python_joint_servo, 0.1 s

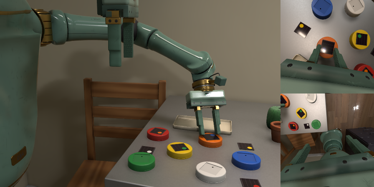R joints 130 14 -91 99 -98 111 -130, 412 -1 287, 0 0 -100, 0 -100 0, 110. L joints 102 44 -114 71 142 -58 134, 620 246 33, 15 -48 -87, -95 -30 0, 39. Torso joints 252. Camera 528 -531 357, -14 95 -27, 99 15 0
right.servo_j([2.261, 0.236, -1.589, 1.735, -1.712, 1.937, -2.272])
right.gripper.move(0.110)
left.servo_j([1.772, 0.760, -1.983, 1.241, 2.482, -1.021, 2.337])
left.gripper.move(0.039)
torso.move(0.252)

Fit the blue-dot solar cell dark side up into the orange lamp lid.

left.servo_j([1.771, 0.760, -1.983, 1.242, 2.481, -1.020, 2.337])
left.gripper.move(0.054)
